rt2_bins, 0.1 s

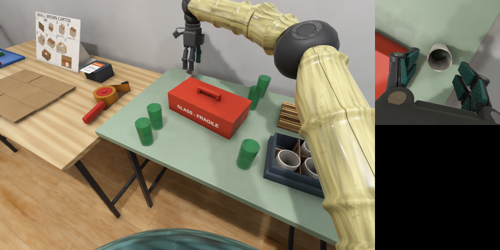R 907 213 114, -1 0 -100, 99 -13 -1, 78. Base. Camera 129 22 498, 68 19 -70, 26 -96 0

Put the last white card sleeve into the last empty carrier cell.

0 128 128 128 128 128 128 77 128 128 128
